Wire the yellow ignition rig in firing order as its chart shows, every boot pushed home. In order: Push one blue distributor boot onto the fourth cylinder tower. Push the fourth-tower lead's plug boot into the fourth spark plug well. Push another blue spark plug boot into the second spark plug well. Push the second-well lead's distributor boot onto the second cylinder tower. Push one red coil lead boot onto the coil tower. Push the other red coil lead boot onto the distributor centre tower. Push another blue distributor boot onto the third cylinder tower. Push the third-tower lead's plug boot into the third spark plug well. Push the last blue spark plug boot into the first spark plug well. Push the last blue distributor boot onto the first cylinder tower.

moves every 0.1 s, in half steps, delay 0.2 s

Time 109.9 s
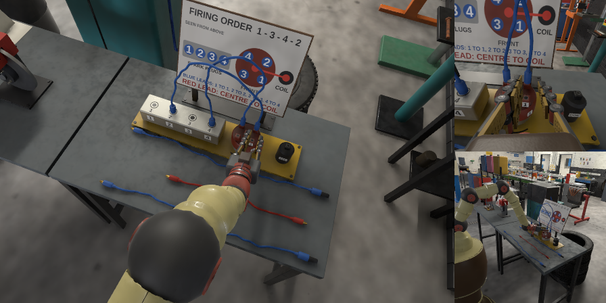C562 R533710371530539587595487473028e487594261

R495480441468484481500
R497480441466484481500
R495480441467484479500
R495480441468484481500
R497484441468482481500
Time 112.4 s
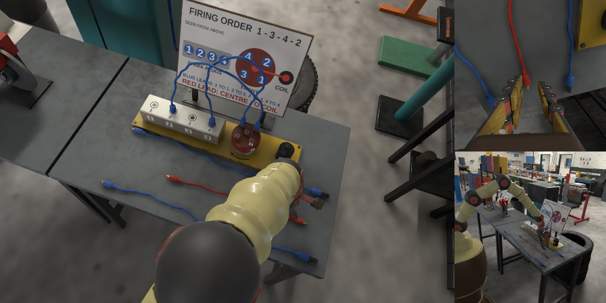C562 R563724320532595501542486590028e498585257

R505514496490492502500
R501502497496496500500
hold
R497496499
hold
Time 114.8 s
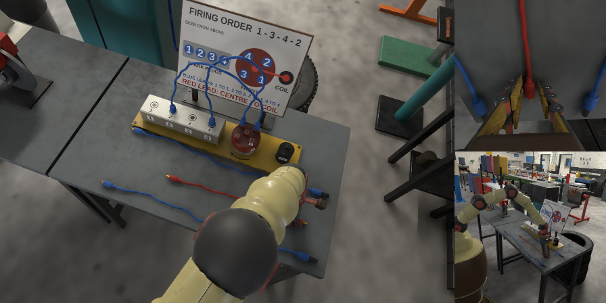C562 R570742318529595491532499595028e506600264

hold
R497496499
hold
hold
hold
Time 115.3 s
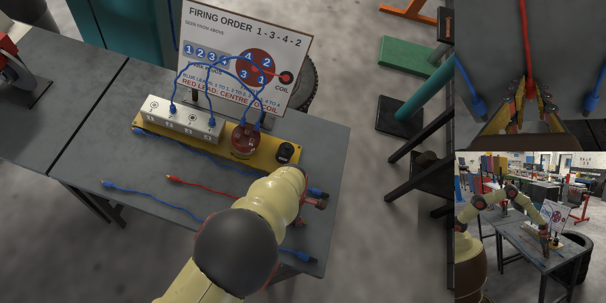C562 R570742318529595491532499595017e506600264

hold
hold
R499484498
R497470499
R496454502504502498500
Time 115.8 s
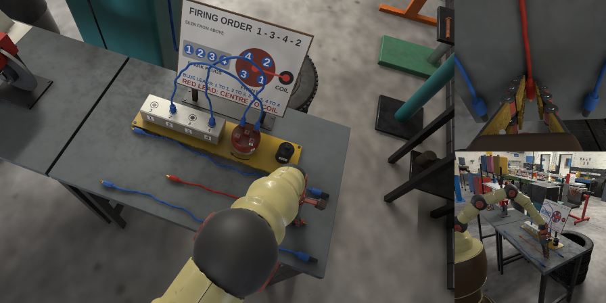C562 R570742318529595491532499595016e506600264

R496446506507506497500
R494440511514510496500
R492442516520514496500
R492450523526518494500
R489458526530520494500
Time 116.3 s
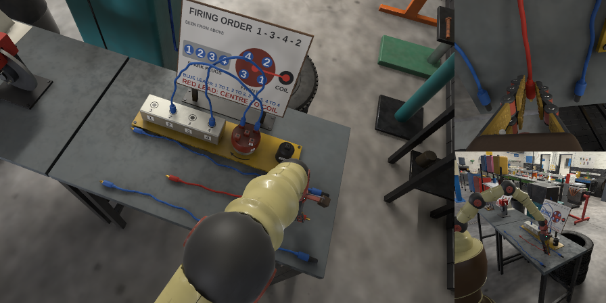C562 R569732319531595495536494593016e503592261

R488462529533520495500
R490462528533520497500
R489462526532520500500
R489462526533520501500
R489462526536520503500
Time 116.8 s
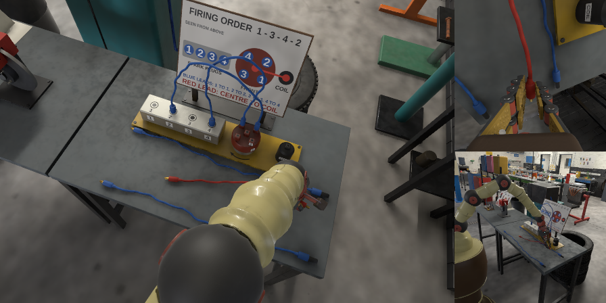C562 R567720327536592516552466578016e497582253

R489464526534520503500
R489462526535518505500
R487462527534518508500
R487462527534518510500
R489462526534516510500
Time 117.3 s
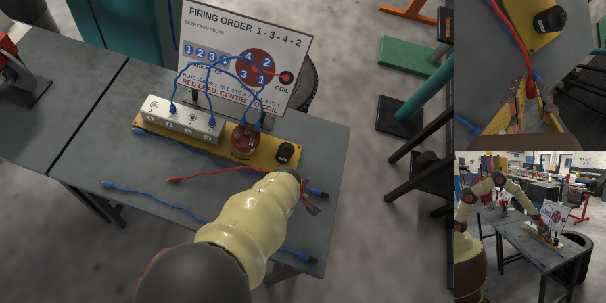C562 R564712334538586535564449557016e494578248

R489464526534516510500
R487464527534516510500
R485464528535516511500
R485464528533516512500
R489470531534516514500
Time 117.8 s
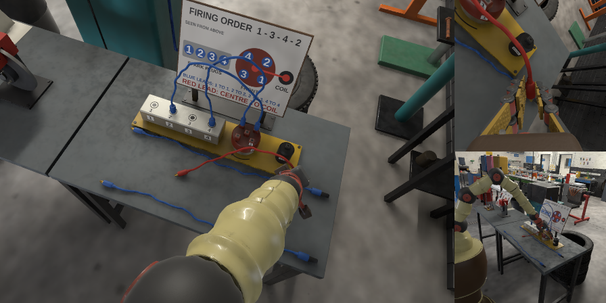C562 R562702342538574555577442526016e492573245

R490478534534514514500
R494492537533514517500
R499500539532512519500
R502506540532512519500
R502512540533512521500
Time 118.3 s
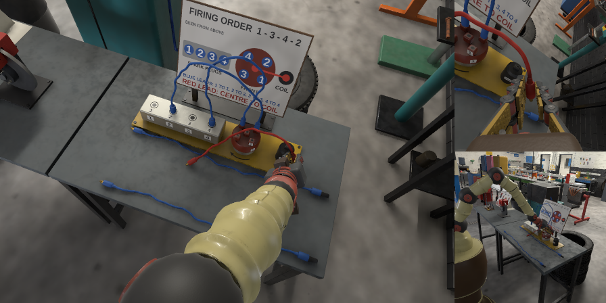C562 R560697350538562569586448500016e492574246

R501516539533510521500
R503514540533510521500
R506516536531510522500
R510518535531508522500
R510522530531506522500
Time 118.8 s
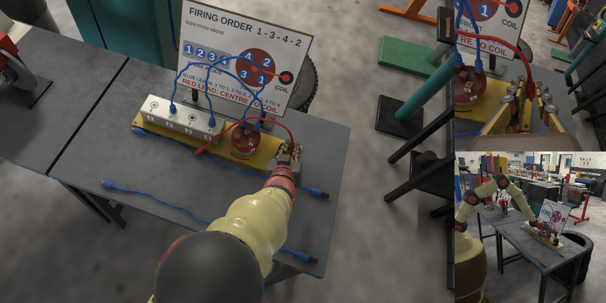C562 R560701361535548581593469479016e498583253

R510524528529506523500
R505524524523504519500
R504522516519504514500
R500516506512502508500
R498512501506502504500
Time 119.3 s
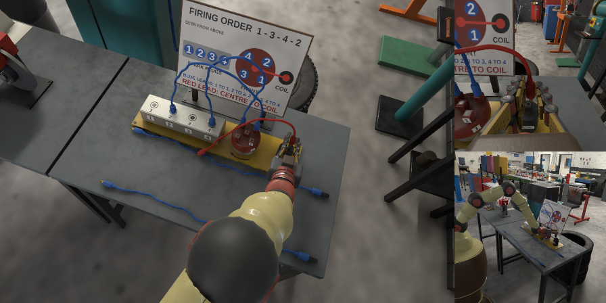C562 R563708370532533589595496468016e506598262

hold
hold
hold
hold
hold
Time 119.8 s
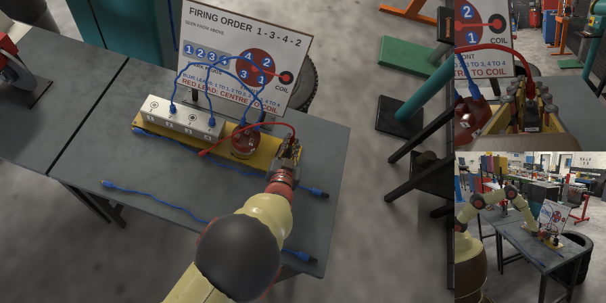C562 R563710371532530590594500466016e507601263

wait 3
R499496498
R500498500
R498502501501500502500
R498506501
R498512501502500504500
R498516501
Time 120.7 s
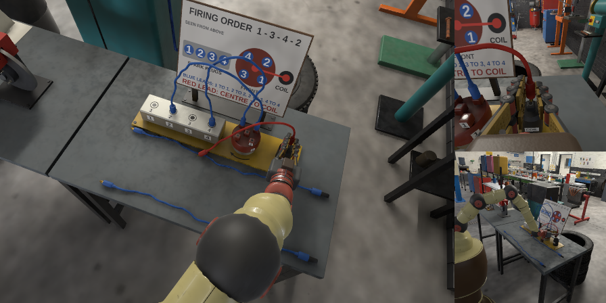C562 R564711371532530590594501466016e507602263

R497518499
R497518497498500501500
R496524495
R498524494496500502500
R498524494
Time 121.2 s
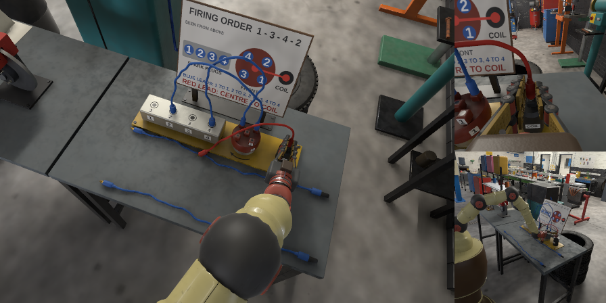C562 R564715372532530590594502466016e508605264

R498524494494500502500
hold
hold
hold
R498504496496500502500
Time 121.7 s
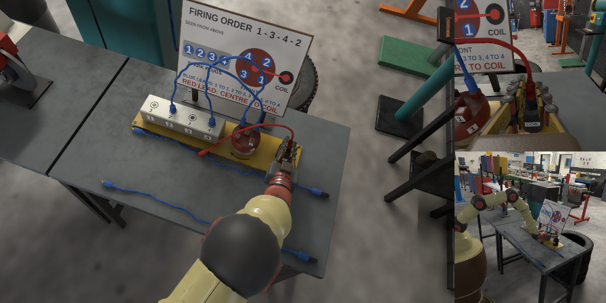C562 R564717372531529590594502467016e509607265

R499494498498500501500
R499492498
hold
R499492498
hold
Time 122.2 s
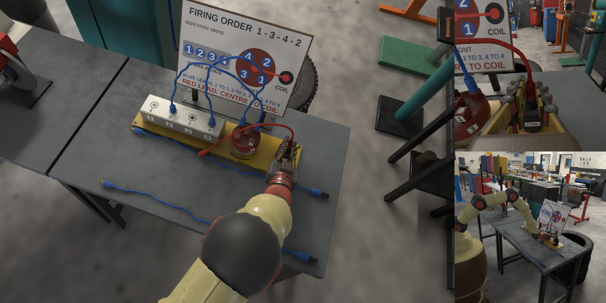C562 R564717372531530590594502467016e508606265

R499492498502500499512
hold
hold
hold
hold
hold
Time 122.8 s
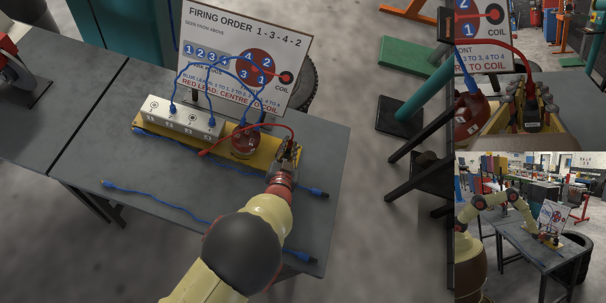C562 R564716372531530590594502467023e508605265

hold
hold
hold
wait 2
R497496499
hold
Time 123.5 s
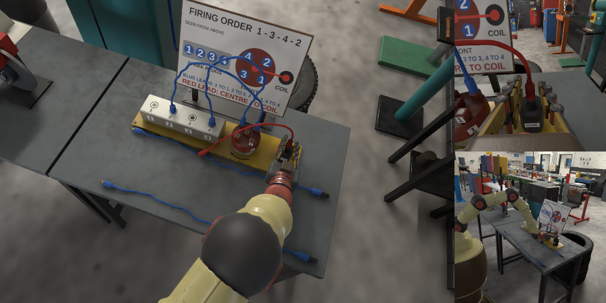C562 R564716372531530590594502467028e508605265

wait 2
R494494490
R489490479
R481482465499502503500
R471474451499504507500
R457466438496508512500
R446462432494510516500
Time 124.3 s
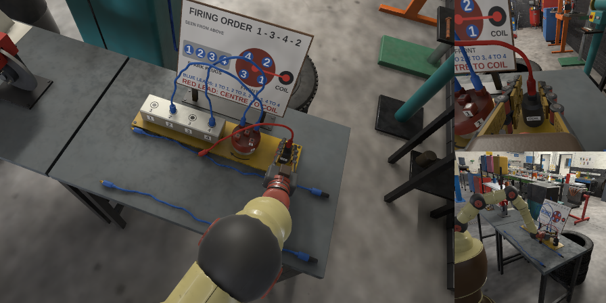C562 R560713365532531590594504465028e506600261

R432460431493512520500
R425462434492514523500
R420466442493516525500
R415474457493514525500
R406486478494510522500
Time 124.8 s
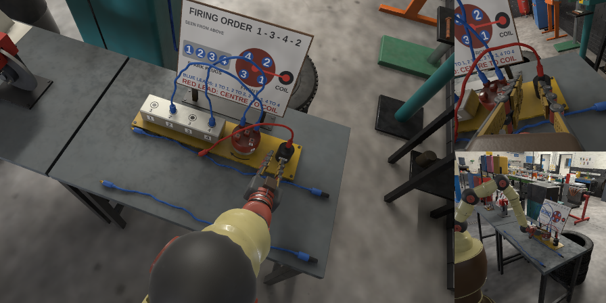C562 R545705349535541584588516456028e496584253

R401496496494506522500
R396506511495506524500
R394510520495504524500
R393520525494502522500
R398524525494504522500
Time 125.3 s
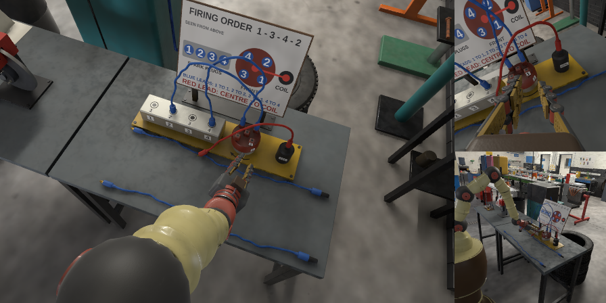C562 R517704347531553579578532447028e477573250

R404534525494504522500
R410544524494506522500
R427558528492508523500
R445562534492512523500
R465558536495512519500
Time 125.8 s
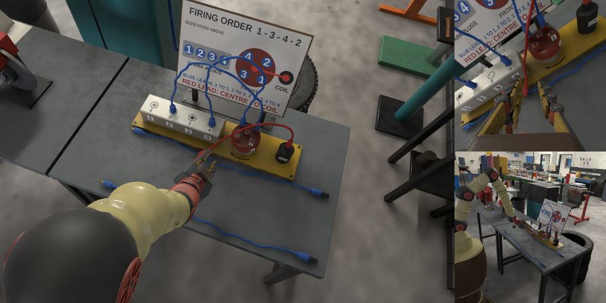C562 R495714353525562574569542441028e468575256

R481548534497512514500
R495534526498510512500
R503520518499506509500
R506506508502504504500
hold
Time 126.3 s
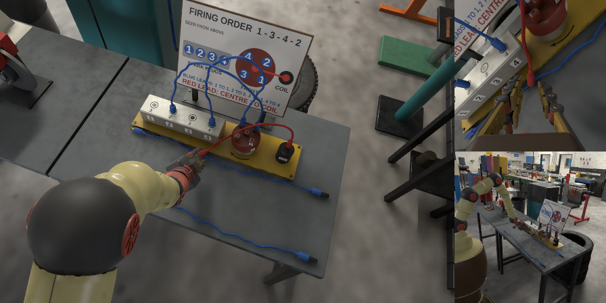C562 R488728363524569569556548433028e464585268

hold
hold
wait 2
R504498498
R506496498
hold
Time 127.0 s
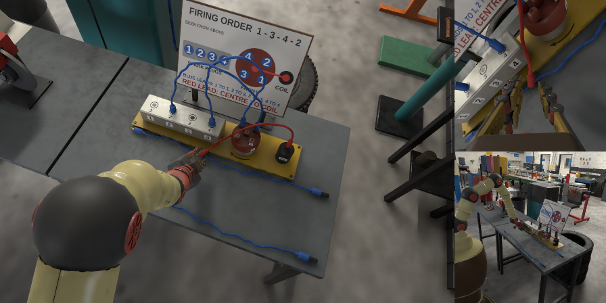C562 R489728363524569569555549432028e464586269

hold
hold
R502504504
R505514513
R510526524499502498500
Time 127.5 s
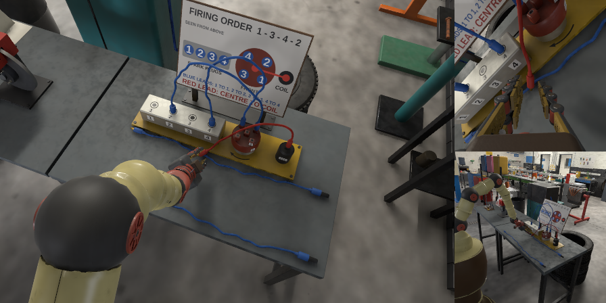C562 R489728364524569569555549432028e465586269

R514532533
R512532534
R511526526
R508514514
R505504507
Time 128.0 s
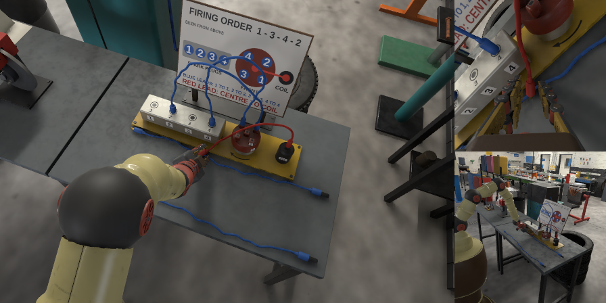C562 R492737372525569568555548431028e466596276

hold
hold
hold
R501498497
hold
R501498497
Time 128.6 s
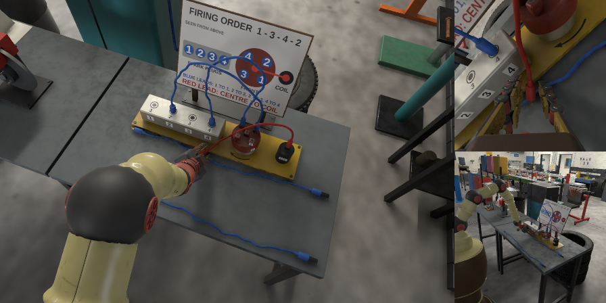C562 R492738373525569568555548432028e466597277

R498498496
hold
hold
hold
R501496497500502500472
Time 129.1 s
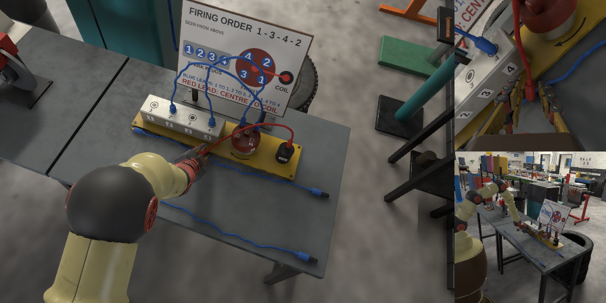C562 R492738373525569568555548432028e466597277

hold
R501496497
hold
hold
hold
hold
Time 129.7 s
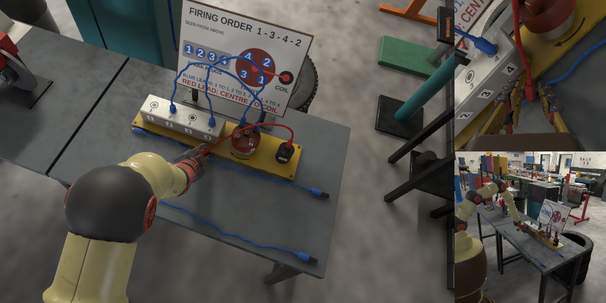C562 R492738373526569568554548431027e466597277

hold
hold
hold
hold
hold
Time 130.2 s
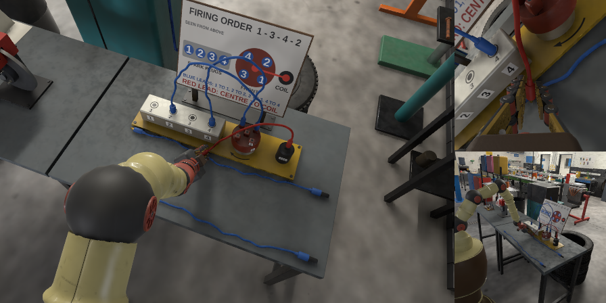C562 R492738373526569568554548431016e466597277

hold
hold
R501486497
R501472497
R507452495501498497500
R514438492501496493500
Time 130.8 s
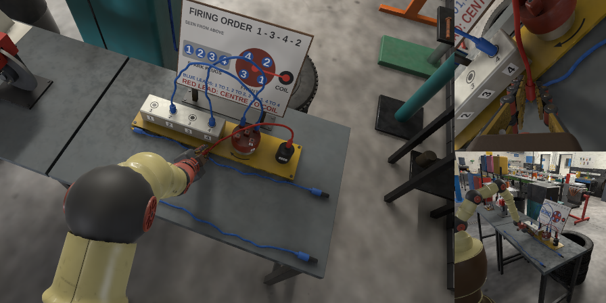C562 R492737373526569568554548431016e466597277

R528424489504492488500
R539414484506490482500
R552412479507488475500
R559414475509486470500
R563416474510486468500
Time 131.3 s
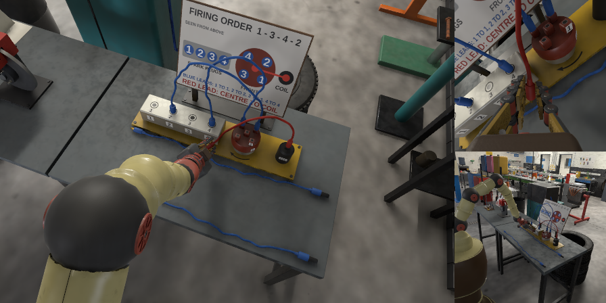C562 R500717370529563572565542437016e468584266

R564420478510486468500
R564434488509486468500
R562452504508486466500
R559478527508486466500
R555502544508484466500
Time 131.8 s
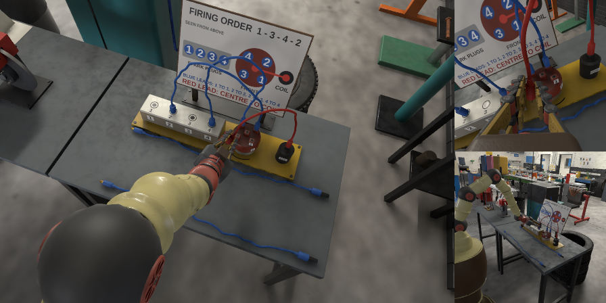C562 R516700367534547581583525451016e474578258

R548522558507484469500
R540536559506484474500
R527540549506486478500
R516536534506490482500
R508524518504494490500
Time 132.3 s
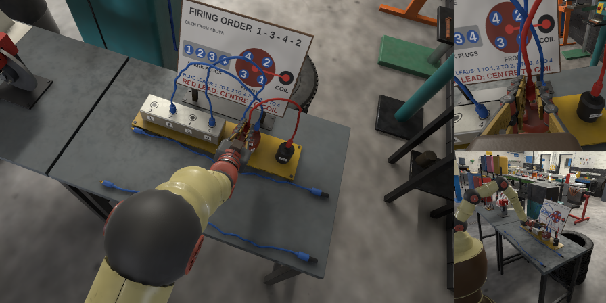C562 R527705380533535588593506463016e482589266

R503514507
R500504500499498498500
hold
R501498497
hold
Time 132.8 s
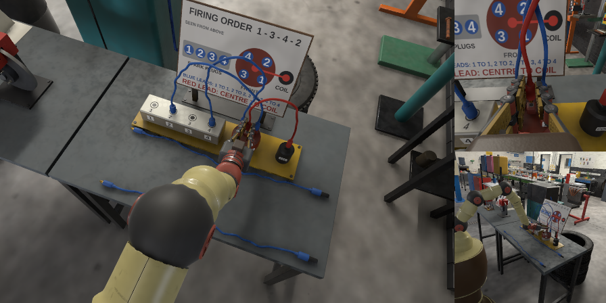C562 R528710384532531590594500467016e485598272

hold
R501500497501500502500
R502504499
R502510499502500504500
R502514499
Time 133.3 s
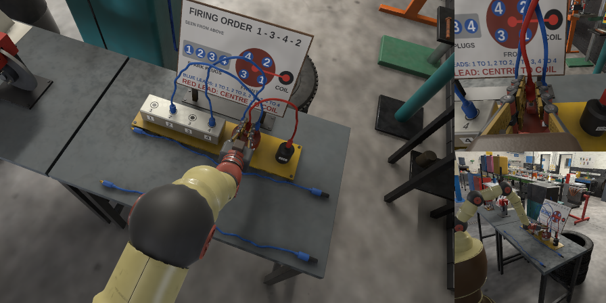C562 R528711385531531590594500467016e486599272

R501518497
R501518497
R500522496498500501500
R500526496
R500524494
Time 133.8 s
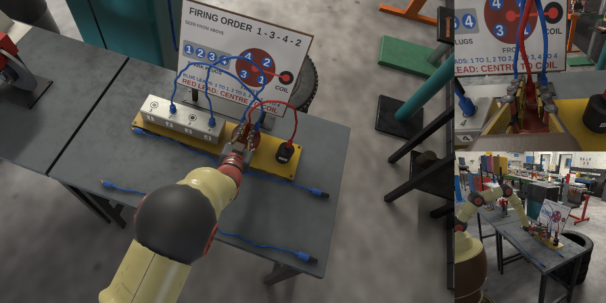C562 R529715385531531590594502467016e487603274

R500526494
R500522494494500502500
hold
hold
R500506496496500502500
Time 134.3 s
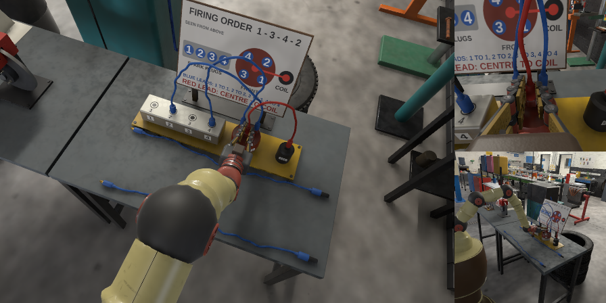C562 R529717385531530590594502467016e487604275

R501496497498500501500
R501494497
hold
hold
R501494497502500499512
hold
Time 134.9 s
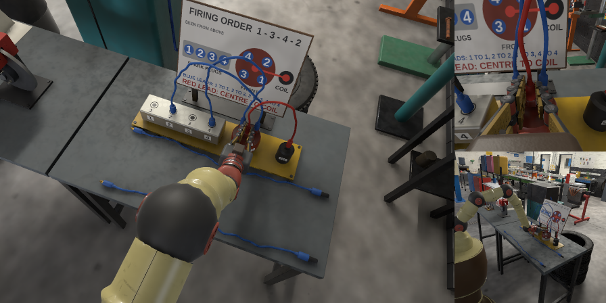C562 R529717385531531590594502467016e487603274

hold
hold
hold
hold
hold
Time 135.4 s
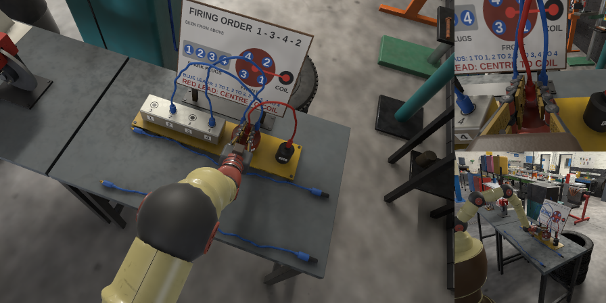C562 R529716385531531590594502467025e487603274

hold
R501496497
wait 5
R499494498
hold
hold
hold
R499494487
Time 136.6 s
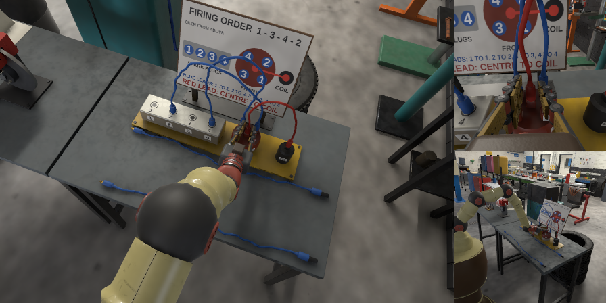C562 R529716385531531590594502467028e487603274

R494490474499500503500
R484484461498502505500
R475478450497504508500
R463476437493508514500
R456476431491510521500
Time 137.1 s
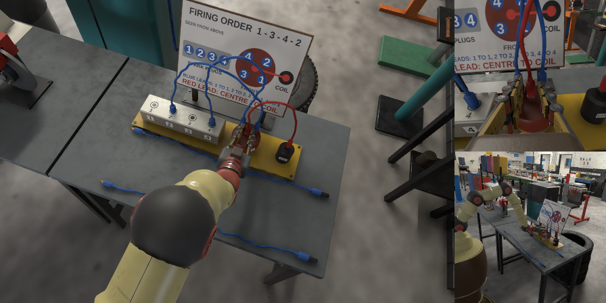C562 R526714378531533589594504466028e485597270

R450476432490514528500
R450478432487516531500
R446478433486518534500
R446478432486518534500
R445478430488518533500
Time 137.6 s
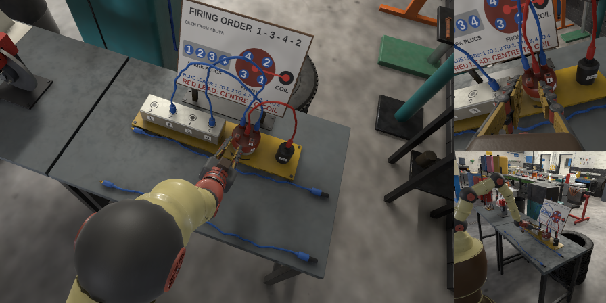C562 R514709362532547582587520455028e477584261

R445478430488520533500
R444480432488520533500
R440480438490520532500
R435486447490520534500
R427490459489518535500
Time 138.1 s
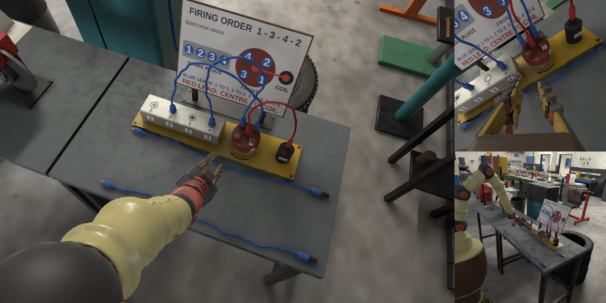C562 R500704344529564571569537438028e467569247

R418496474487516536500
R410500486489516535500
R404506492487516536500
R403508497487514536500
R402508498487514536500
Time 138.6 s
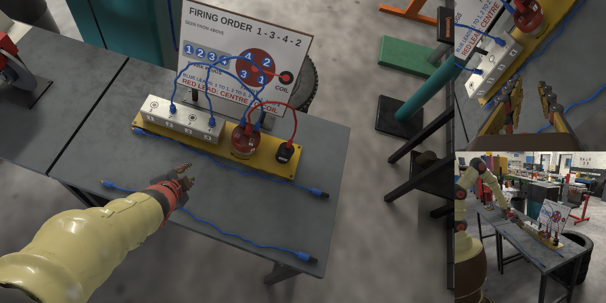C562 R479703337518578560545548425028e458561238

R403506497486516534500
R404504499484516535500
R406506502483516533500
R409510505483516531500
R414518506481516532500
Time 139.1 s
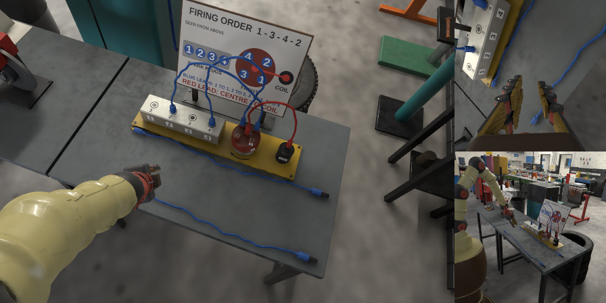C562 R454707336501588548519547414028e452560240

R420524511480518530500
R424530514477518529500
R429536516476518525500
R433540517475520523500
R443544515474522521500
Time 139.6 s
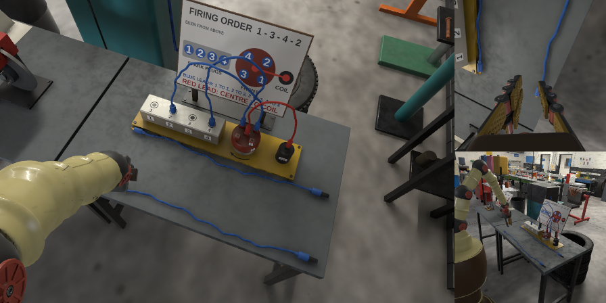C562 R433714338485594532494531405028e448565250

R453548511475522519500
R464548508476520516500
R476544504479518513500
R488530503487512510500
R494518500492508506500
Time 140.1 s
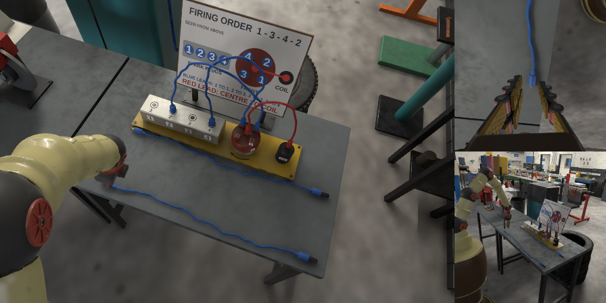C562 R420726342474596514473507404028e444576265

R497506499
hold
hold
hold
R499506498501502502500
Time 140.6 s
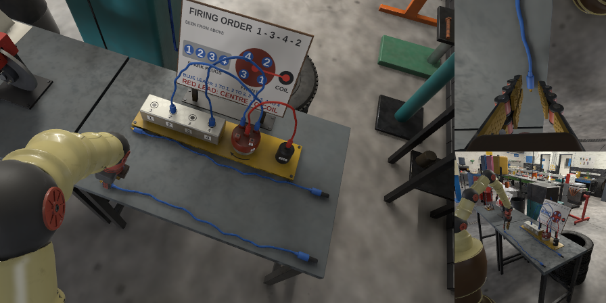C562 R418731342472595510468500405028e444581270

R496516500
R491530499499504503500
R487536501
R487538501
R490530502
